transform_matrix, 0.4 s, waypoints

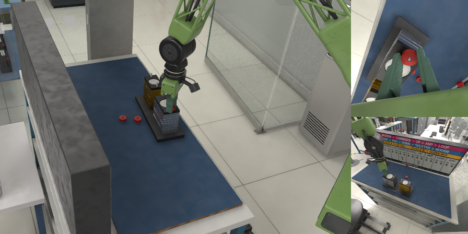R 752 32 130, 0 0 -100, -24 97 0, 26. Base. Camera 181 993 973, 39 -68 -62, -83 -56 9
matrix: -0.971 -0.238 0.001 0.752 -0.238 0.971 -0.002 0.032 0.000 -0.002 -1.000 0.130; gripper: 0.026
base: 0.000 0.000 0.000

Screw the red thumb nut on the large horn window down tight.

matrix: -0.976 -0.218 0.001 0.752 -0.218 0.976 -0.002 0.032 0.000 -0.002 -1.000 0.130; gripper: 0.036
